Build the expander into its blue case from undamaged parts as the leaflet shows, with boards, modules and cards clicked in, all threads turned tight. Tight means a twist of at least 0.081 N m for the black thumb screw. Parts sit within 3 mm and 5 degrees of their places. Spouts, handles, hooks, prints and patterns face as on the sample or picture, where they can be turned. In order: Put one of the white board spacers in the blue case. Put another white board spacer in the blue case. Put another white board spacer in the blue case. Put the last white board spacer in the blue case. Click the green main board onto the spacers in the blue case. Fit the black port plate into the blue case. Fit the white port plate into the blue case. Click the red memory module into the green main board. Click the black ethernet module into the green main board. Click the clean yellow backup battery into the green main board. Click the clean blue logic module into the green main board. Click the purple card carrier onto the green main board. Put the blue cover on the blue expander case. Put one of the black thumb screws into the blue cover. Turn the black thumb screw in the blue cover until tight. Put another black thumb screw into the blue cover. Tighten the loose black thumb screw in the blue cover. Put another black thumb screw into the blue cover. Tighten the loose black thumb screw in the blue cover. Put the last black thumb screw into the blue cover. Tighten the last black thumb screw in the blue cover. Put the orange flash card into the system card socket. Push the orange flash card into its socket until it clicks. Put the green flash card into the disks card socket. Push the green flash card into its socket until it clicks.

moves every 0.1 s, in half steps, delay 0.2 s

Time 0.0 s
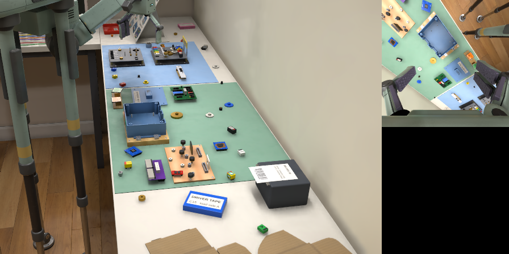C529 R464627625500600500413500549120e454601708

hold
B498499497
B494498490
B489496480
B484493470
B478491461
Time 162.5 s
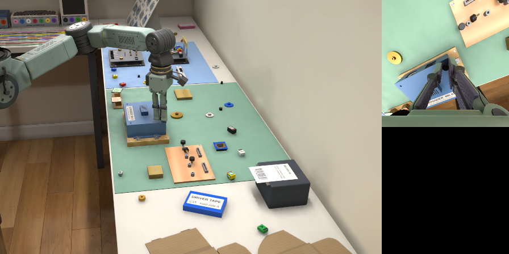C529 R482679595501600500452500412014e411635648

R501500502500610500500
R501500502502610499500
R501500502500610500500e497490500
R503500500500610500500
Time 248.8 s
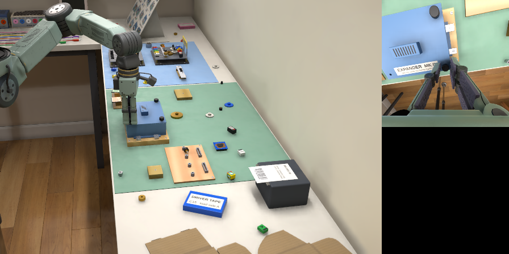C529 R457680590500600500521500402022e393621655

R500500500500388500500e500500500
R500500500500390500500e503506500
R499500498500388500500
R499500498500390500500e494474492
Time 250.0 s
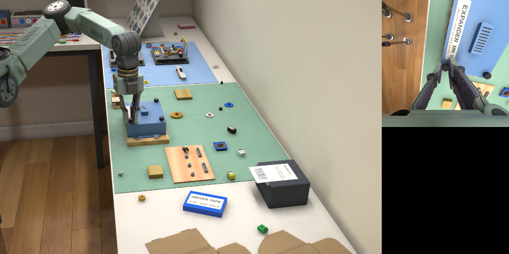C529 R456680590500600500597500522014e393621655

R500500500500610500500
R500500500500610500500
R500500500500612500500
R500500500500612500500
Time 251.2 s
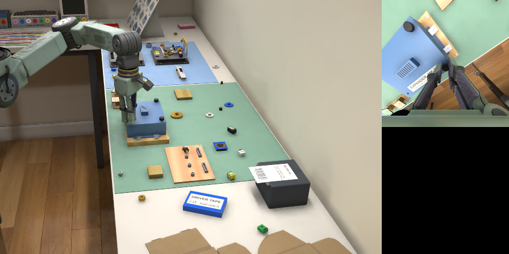C529 R457680590500600499435500424014e397632656

R500500500500610500500e500498500
R500500500500612500500e499490498
R500500500502610499500e502500499
R500500500500610500500e500492497
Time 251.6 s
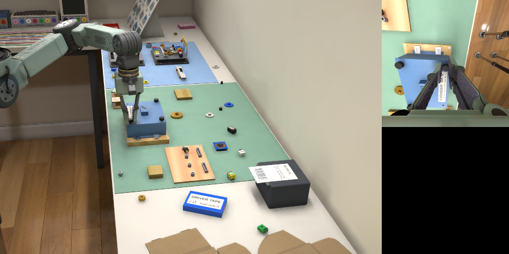C529 R457680590500600499400500497014e397633656

R500500500500612500500
R500500500500614500500e500498500
R500500500500614500500e497492500
R500500500500612500500
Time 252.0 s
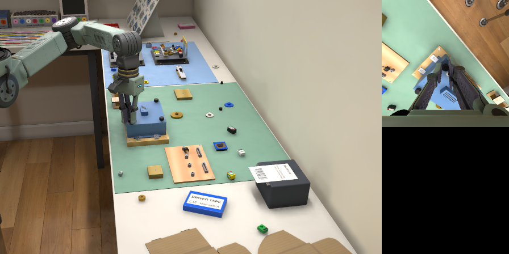C529 R456680589499600500438500579014e398633656

R500500500500610500500e498498501
R500500500500610500500e499492498
R500500500500612500500
R500500500500604500500
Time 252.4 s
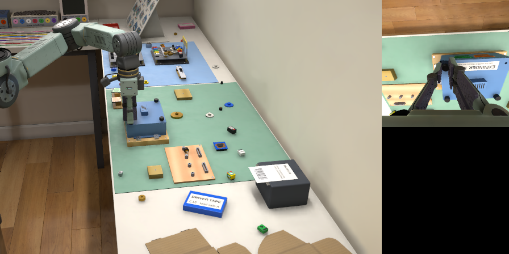C529 R456680590500600500508500600014e397633656

R500500500500564500500
hold
hold
R500500500500500500500
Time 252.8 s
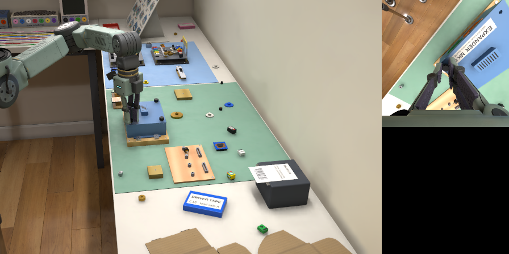C529 R456680590500600500563500578014e399637656

hold
R500500500500500500510
R500500500500496500508
R500500500500486500500
R500500500500448500500
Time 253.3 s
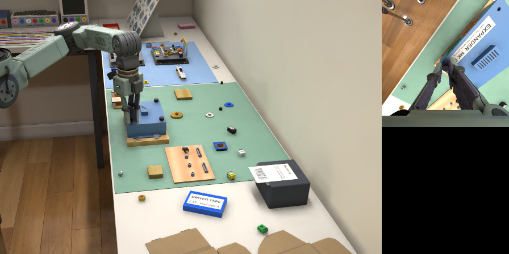C529 R456680590500600500563500578018e399637656

R500500500500410500500
R502500499500392500500
R502500499500390500500
R500500500499388498500
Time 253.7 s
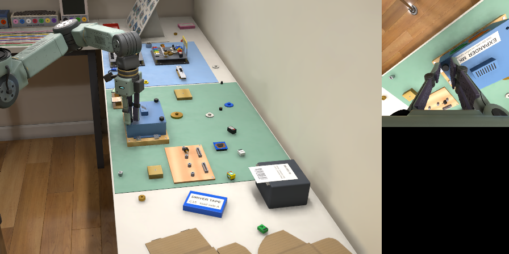C529 R456680590499600500520500598022e397632656

R500500500499388498500e483460498
R500500500500388500500
R500500500500388500500
R500500500500388500500e494480495
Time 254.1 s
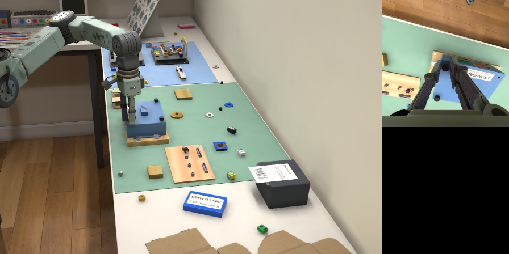C529 R457680590500600500441500581022e395624655

R500498500500392500500e497494500
R501500502500390500500e501504502
R501500502500388500500e500504503
R500500500500388500500e497496500
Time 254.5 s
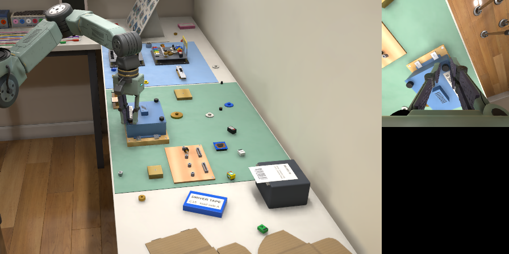C529 R457680590500600500401500511022e394621654

R500500500500388500500e498500501
R500500500500390500500
R500500500500388500500e498502501
R500498500502390499500e500506503
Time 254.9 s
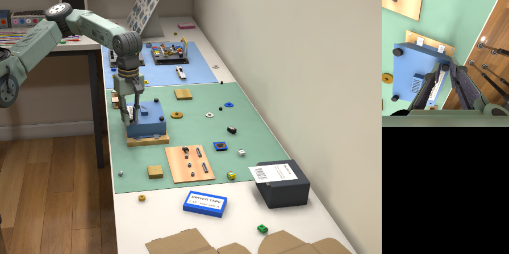C529 R457680590500600500426499433022e393620654

R501500502500390500500e501510504
R498500501500390500500e497496500
R498500501500390500500e498500501
R500500500500390500500e500500500
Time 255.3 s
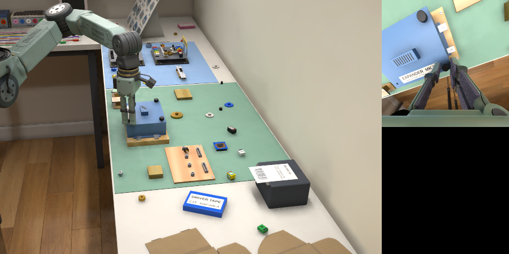C529 R457680590500600500500500400022e393621654

R500500500500388500500e501504502
R500500500500388500500e500502500
R499500498500388500500e499494498
R497500500500388500500e500500500
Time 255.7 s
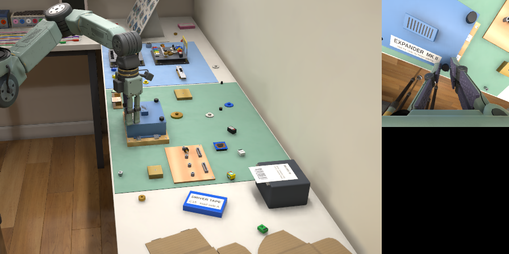C529 R457680590500600500574500432022e393621655

R500500500500390500500
R500502500500388500500e493472490
R500500500500396500487
R500498500500440500500
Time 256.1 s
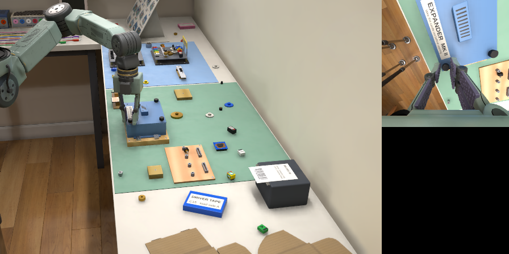C529 R456680590500600500599500510022e392617654

R500498500500490500500
R500500500500548500500
R500500500500590500500
R500500500500608500500e514544512
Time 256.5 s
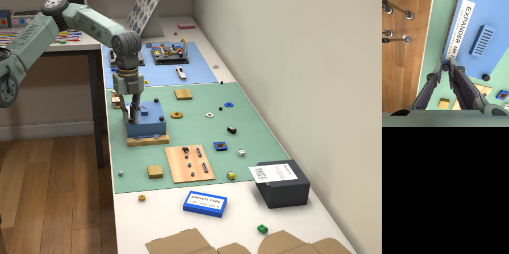C529 R456680590500600500592500539015e392616653

R500500500500612500494
R500500500500610500500
R500500500500610500500
R500500500500612500500e514542505
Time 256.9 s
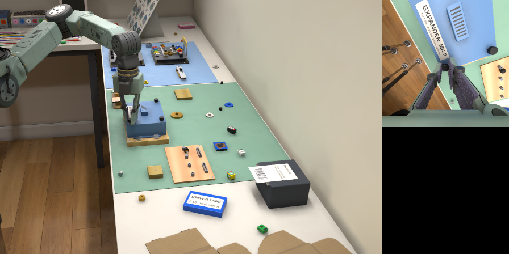C529 R456680590500600500592500461014e394625655

R500500500500612500500
R500500500500612500500
R500500500500610500500e503508500
R500500500501610502500e503498498
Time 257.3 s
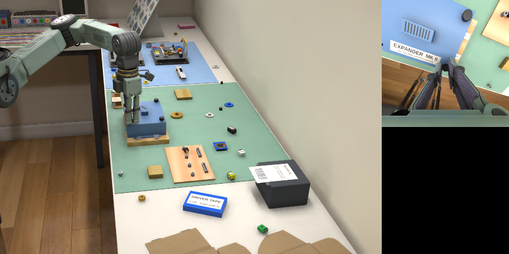C529 R457680590501600500522500403014e397633657

R500500500501610502500
R500500500500612500500e500500500
R500500500500612500500e499492498
R500500500500608500500e501506502
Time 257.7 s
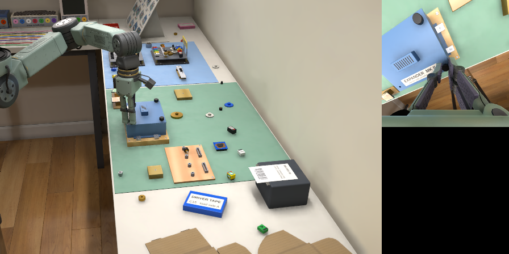C529 R457680590500600500451500413014e397633656

R500500500500608500500e498498501
R500500500500610500500
R500500500500612500500e500494497
R500500500500612500500e498486497
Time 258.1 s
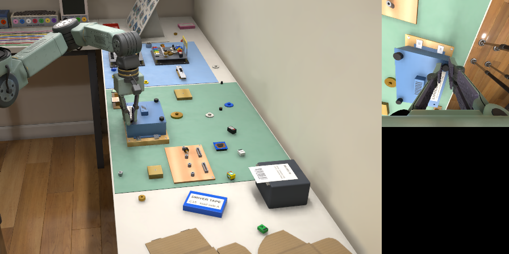C529 R457680589500600499403500477014e398634656

R500500500500612500500
R500500500502608499500e500498500
R500500500502610499500e500496500
R500500500500610500500e503500498
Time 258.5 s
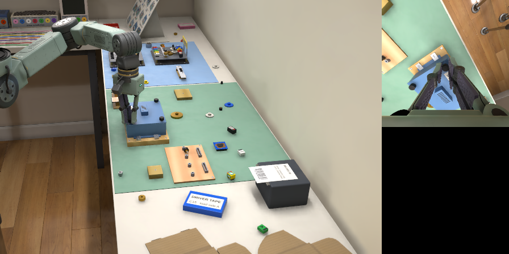C529 R456680589500600500424500565014e397633656

R500500500500614500500e499492498
R500500500500612500500
R500500500502610499500
R500500500502612499500
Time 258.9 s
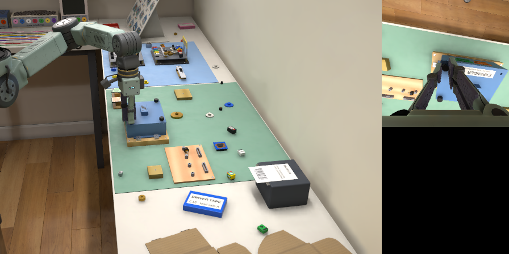C529 R456680590500600500486500599014e397633656

R500500500500604500500
R500500500500566500500
R502500499500522500500
hold
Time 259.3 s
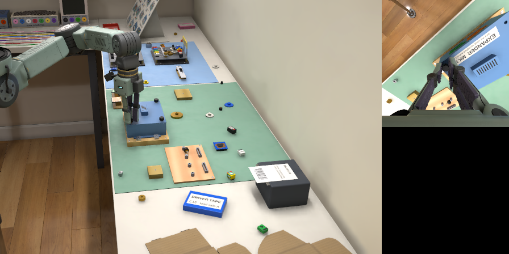C529 R456680590500600500560500580014e399639657

hold
R500500500500496500510
R500500500500484500508
R502500499500448500500
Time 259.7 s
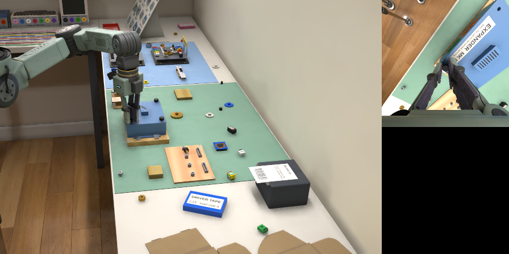C529 R456680590500600500563500578014e399639657

R500500500500412500500
R500500500502396499500
R500500500500394500500e488460497
R500500497500394500500
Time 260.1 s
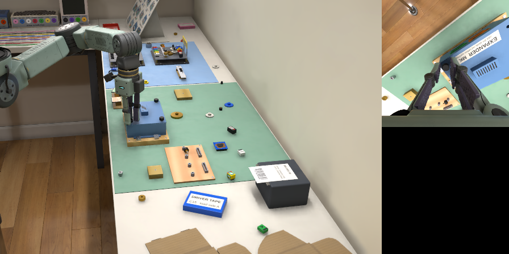C529 R456680590500600500521500598022e398635656

R500500500500394500500
R500500500499396498500
R501500502499394498500
R500500500500394500500
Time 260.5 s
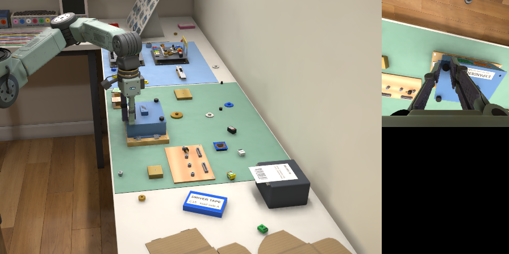C529 R456680589499600500445499584022e395627655

R502500499500396500500
R502500499500394500500e497492500
R500500503500392500500e498498501
R501500502500396500500e500504503
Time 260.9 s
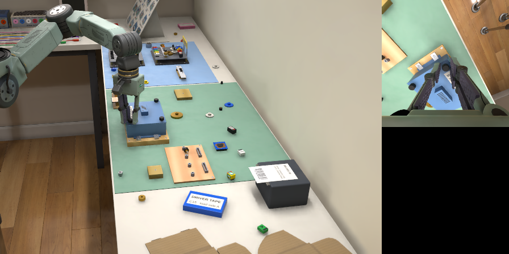C529 R457680589500600500402500518022e394621654

R500500500500396500500e498502501
R500500500500394500500e497494500
R498500501500394500500e498502501
R500500500500394500500
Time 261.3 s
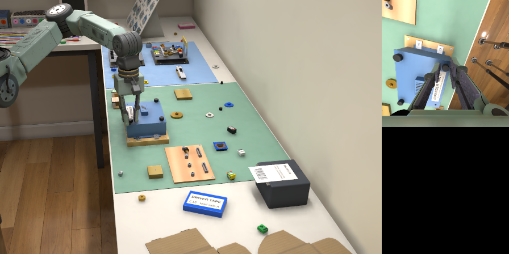C529 R457680590500600500418500442022e394620654

R501500502500394500500e500506503
R501498502502396499500e500502503
R500500500500392500500e498500501
R497500500500392500500e498500501
